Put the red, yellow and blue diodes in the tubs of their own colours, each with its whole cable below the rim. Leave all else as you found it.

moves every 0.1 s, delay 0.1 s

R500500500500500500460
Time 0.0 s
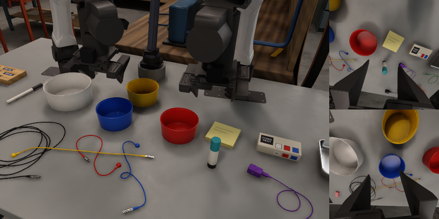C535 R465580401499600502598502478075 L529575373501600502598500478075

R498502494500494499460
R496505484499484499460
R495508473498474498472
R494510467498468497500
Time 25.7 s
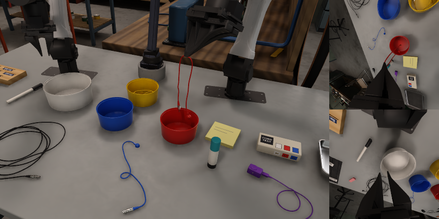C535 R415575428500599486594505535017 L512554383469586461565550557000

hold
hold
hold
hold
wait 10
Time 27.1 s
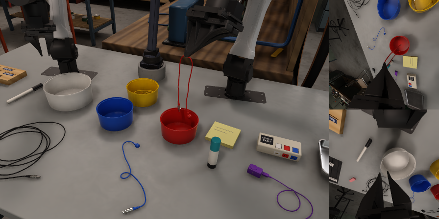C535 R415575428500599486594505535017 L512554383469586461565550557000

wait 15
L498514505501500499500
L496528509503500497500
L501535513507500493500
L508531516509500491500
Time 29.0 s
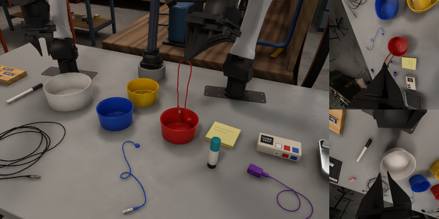C535 R415575428500599486594505535017 L512561386472589463567546559000

L516526523511499488500
L522523525511496487500
L525519500507484493500
L524516471500472500500
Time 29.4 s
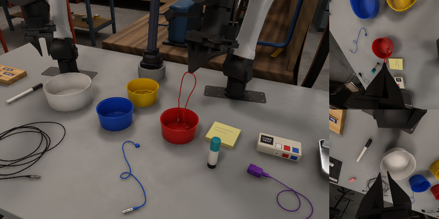C535 R415575428500599486594505535017 L518570393487596475569527567000

L512515456494473507500
L496515453491483511500
L481516455494497513500
L470515458499509512500
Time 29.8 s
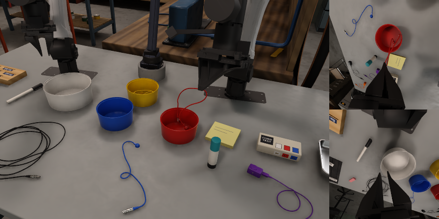C535 R415575428500599486594505535017 L521576377486592464544538581000

L465514461503518512500
L465514463503523511500
L470514469500529510500
L478515482495534508500
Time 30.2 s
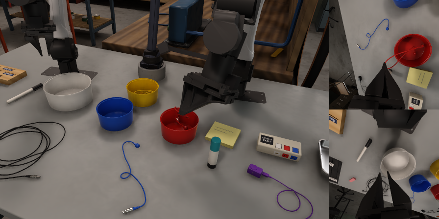C535 R415575428500599486594505535017 L507582362463589473557544569000

R500500501 L493514508490536504500
L506512532485535500500
L510509547483535498500
L504508548484536498500
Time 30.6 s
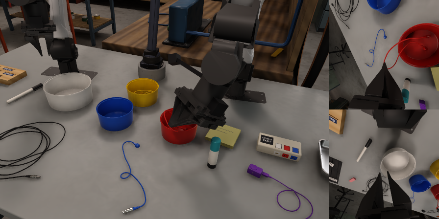C535 R415575428500599486594505535017 L505587367449584482579554528000

L491508543491540498500
L483508534499542496500
L487508524500542495500
L495507517495543496500
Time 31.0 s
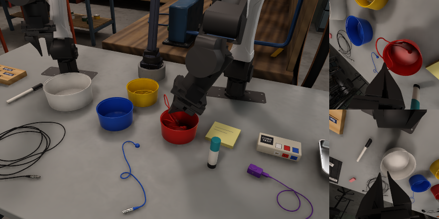C535 R415575428500599486594505535017 L502590382447585503582552476000

L504506511488544499500
L510506506484545502500
L514508505482546504500
L513511506482546504500
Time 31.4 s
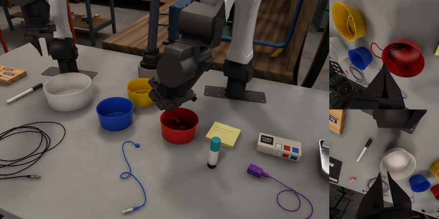C535 R415575428500599486594505535017 L503593386454587517558544431000

L510519510482546501500
L509526511484544496500
L517532501490536486500
L524532488496527478500
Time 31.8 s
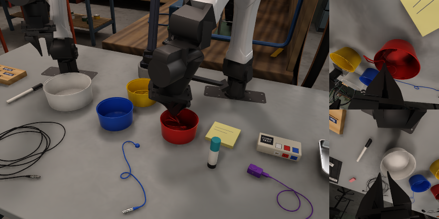C535 R415575428500599486594505535017 L508601390469592522497522403000

L519522489500516481500
L509509495
hold
hold
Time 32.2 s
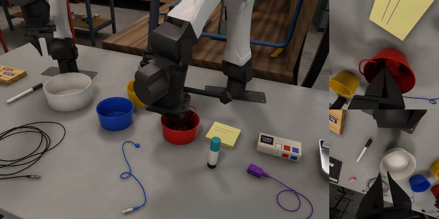C535 R415575428500599486594505535017 L513607386490596524483523404000

hold
hold
hold
hold
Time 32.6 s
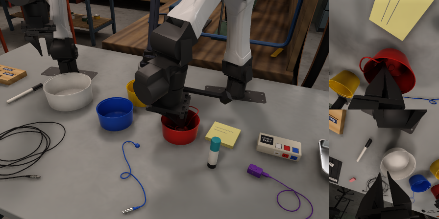C535 R415575428500599486594505535017 L513607386490596525483523404000

hold
hold
hold
hold
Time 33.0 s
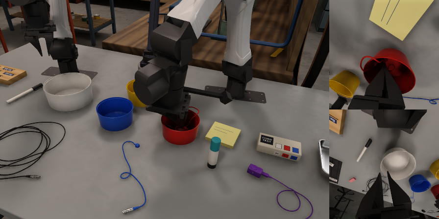C535 R415575428500599486594505535017 L513607386490596525483523404000

hold
hold
hold
hold
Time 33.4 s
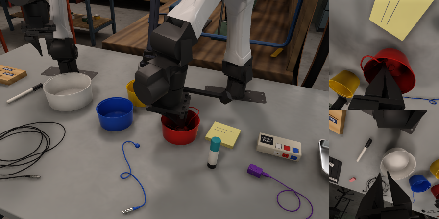C535 R415575428500599486594505535017 L513607386490596525483523404000

hold
hold
hold
hold
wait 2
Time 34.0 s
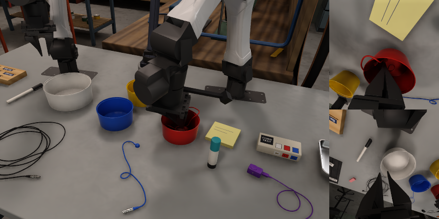C535 R415575428500599486594505535017 L513607386490596525483523404000

hold
hold
hold
hold
hold
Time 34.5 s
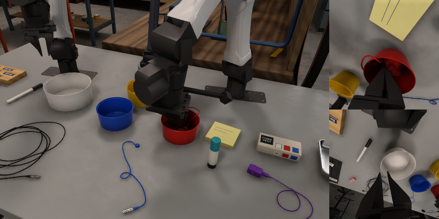C535 R415575428500599486594505535017 L513607386490596525483523404000

hold
hold
hold
hold
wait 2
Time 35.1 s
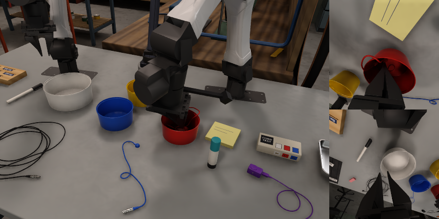C535 R415575428500599486594505535017 L513607386490596525483523404000

hold
hold
hold
hold
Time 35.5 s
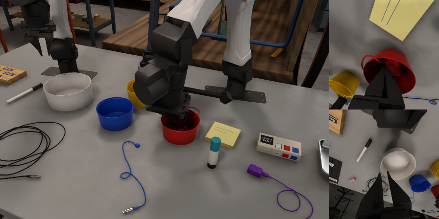C535 R415575428500599486594505535017 L513607386490596525483523404000

hold
hold
hold
hold
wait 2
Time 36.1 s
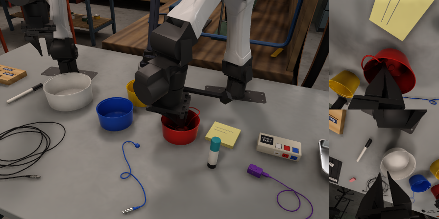C535 R415575428500599486594505535017 L513607386490596525483523404000

L504495499
L504481499499502498500
L503467497493504500500
L501457497487507503500
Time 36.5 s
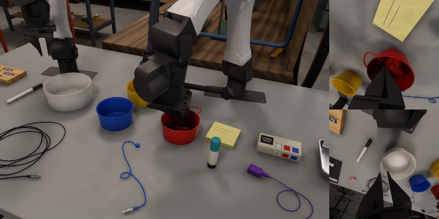C535 R415575428500599486594505535017 L514601387492597523482522404000

L500450498480512506500
L499448499476516508500
L500448499473518509500
L503451501473518508500
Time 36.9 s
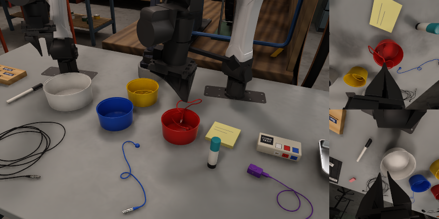C535 R415575428500599486594505535017 L513583386485599499465493407000

L504451502473518508500
L503453501475517508500
L501462498481514508500
L500474496489511507500
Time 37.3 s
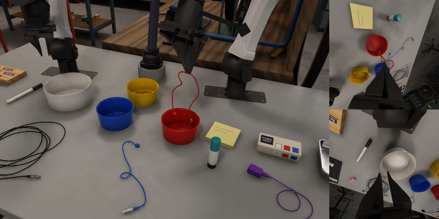C535 R415575428500599486594505535017 L514562385467589468447455428000

L499488497495507504500
hold
hold
hold
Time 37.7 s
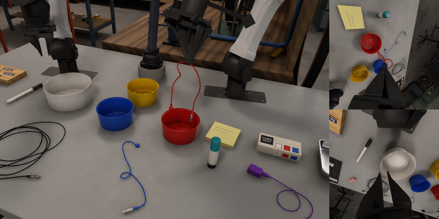C535 R415575428500599486594505535017 L514559385463587467445451433000

L500499499500500501500
hold
hold
hold
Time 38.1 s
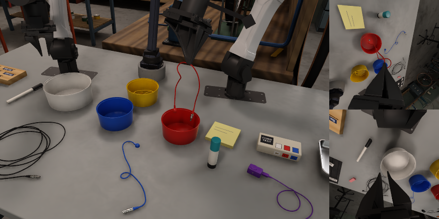C535 R415575428500599486594505535017 L514559385462587467445451433000

hold
hold
hold
hold
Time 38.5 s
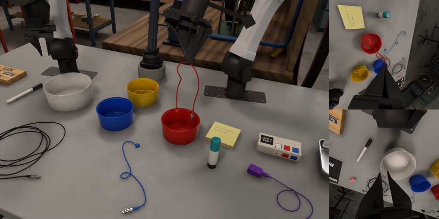C535 R415575428500599486594505535017 L514559385462587467445451433000

hold
hold
hold
hold
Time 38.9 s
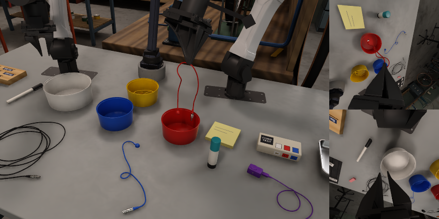C535 R415575428500599486594505535017 L514559385462587467445451433000

hold
hold
hold
hold
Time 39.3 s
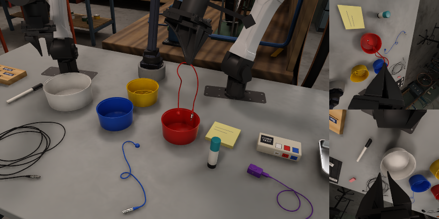C535 R415575428500599486594505535017 L514559385462587467445451433000

hold
hold
hold
hold
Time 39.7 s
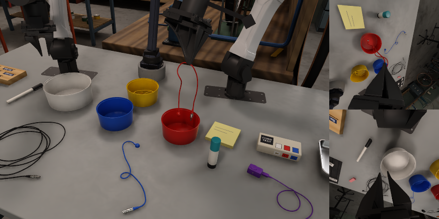C535 R415575428500599486594505535017 L514559385462587467445451433000

hold
hold
hold
hold
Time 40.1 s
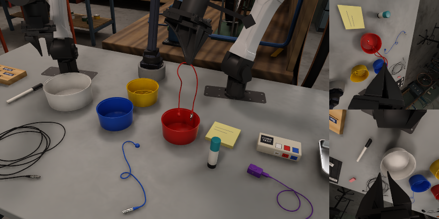C535 R415575428500599486594505535017 L514559385462587467445451433000

hold
hold
hold
hold
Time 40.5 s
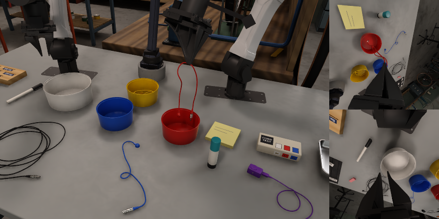C535 R415575428500599486594505535017 L514559385462587467445451433000

hold
hold
hold
hold
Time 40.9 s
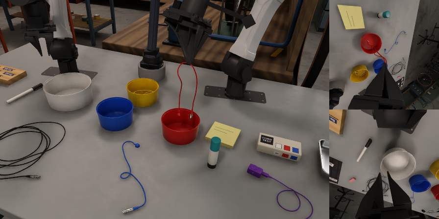C535 R415575428500599486594505535017 L514559385462587467445451433000

hold
hold
hold
hold
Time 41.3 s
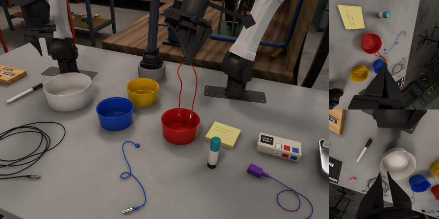C535 R415575428500599486594505535017 L514559385462587467445451433000

hold
hold
hold
hold
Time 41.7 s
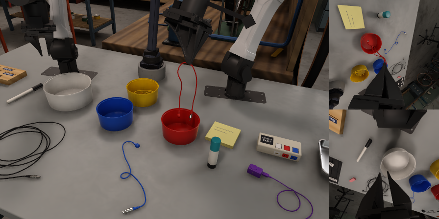C535 R415575428500599486594505535017 L514559385462587467445451433000

hold
hold
hold
hold
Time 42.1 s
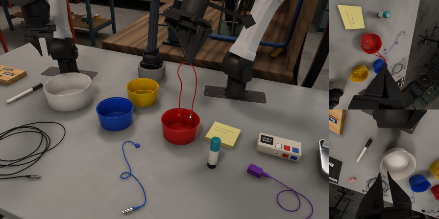C535 R415575428500599486594505535017 L514559385462587467445451433000

hold
hold
hold
hold
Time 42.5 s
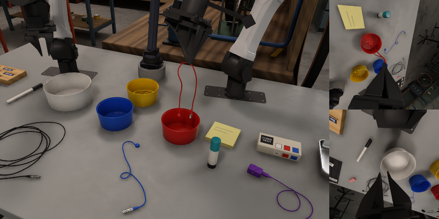C535 R415575428500599486594505535017 L514559385462587467445451433000

hold
hold
hold
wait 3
L502513501501500499500
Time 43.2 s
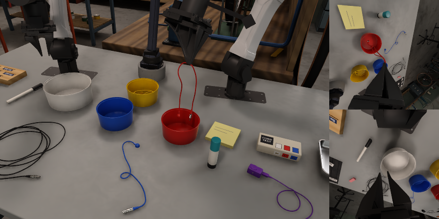C535 R415575428500599486594505535017 L514559385462587467445451433000

L506525504503500497500
L516528511510500492500
L523522516514501489500
L518519520512507490500
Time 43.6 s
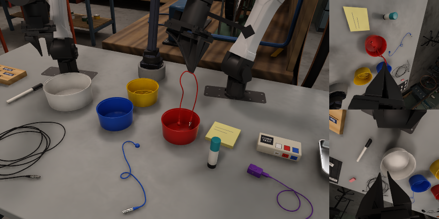C535 R415575428500599486594505535017 L518568387469592475442461429000

L504518521506515494500
L482517518499524501500
L464514513494530506500
L457514495490520507500
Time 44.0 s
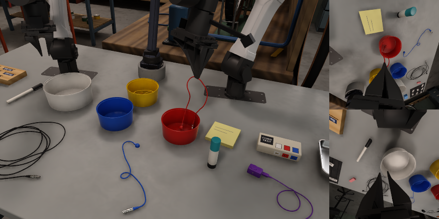C535 R415575428500599486594505535017 L517574395470594487424468443000

L458515477489505504500
L461517467490491500500
L463516464490484496500
L464515463490479495500
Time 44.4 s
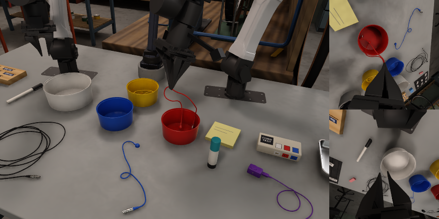C535 R415575428500599486594505535017 L503579388465591478423458453000

L467514465490476497500
L481515476491470502500
L498516489494464508500
L521513503498465513500
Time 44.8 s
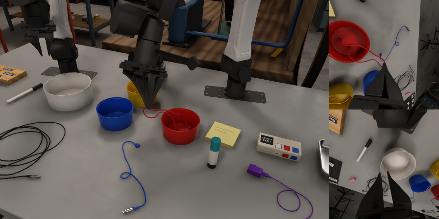C535 R415575428500599486594505535017 L491586375480586454446451432000

L537509510500467515500
L545508509501466516500
L543508500501463514500
L536508490502461507500
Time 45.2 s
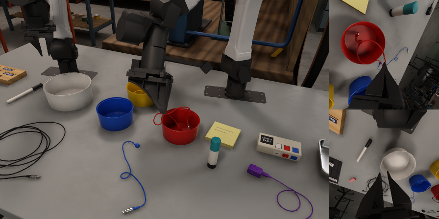C535 R415575428500599486594505535017 L503589377486583447487445417000

L528507486504460499500
L519506490504459501500
L511505498502458508500
L505504507499456514500
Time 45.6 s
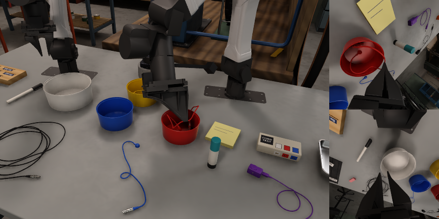C535 R415575428500599486594505535017 L514593373511585449535449422000

L501504512497456516500
L502507513495456517500
L505511511495455517500
L508517508498456517500
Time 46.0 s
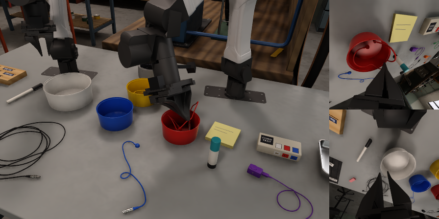C535 R415575428500599486594505535017 L516595377522588457586462467000

L508524507503457517500
L498528515514464511500
L486528522522473505500
L487520518518485502500
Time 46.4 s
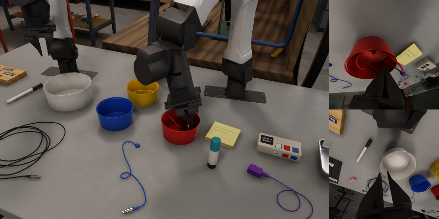C535 R415575428500599486594505535017 L517604382524595480597479514000

L495508508508494500500
hold
hold
hold
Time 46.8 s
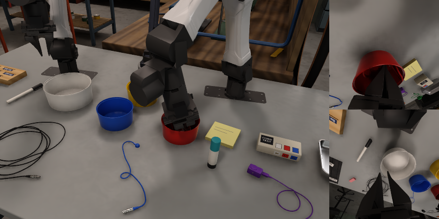C535 R415575428500599486594505535017 L514608385525597492595477520000

hold
hold
hold
hold
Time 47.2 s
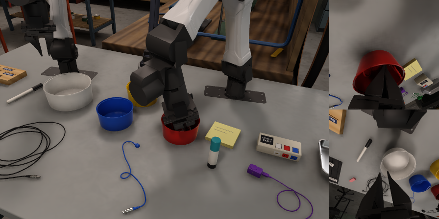C535 R415575428500599486594505535017 L514608385525597492595477520000

hold
hold
hold
L500501500501499500517
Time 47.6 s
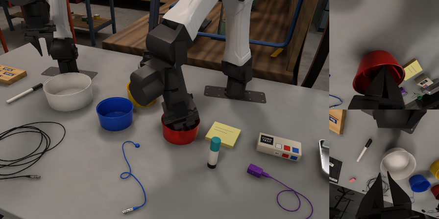C535 R415575428500599486594505535017 L514608385525597492595477520000

hold
hold
hold
hold
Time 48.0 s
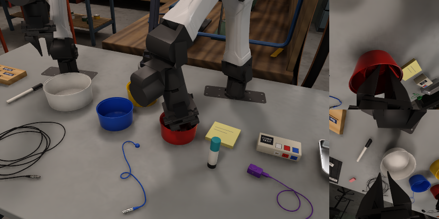C535 R415575428500599486594505535017 L514608385525597493595477520017

L499492498
L499478498
L499466499500501501500
L499460499
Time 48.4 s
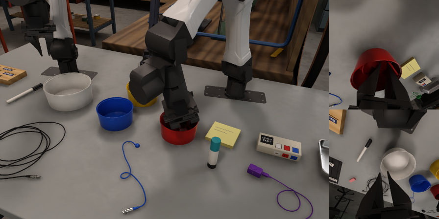C535 R415575428500599486594505535017 L514605385525596494595476520017

L500464499500509503500
L501473501501521505500
L503483503501530507500
L503490503501534508500
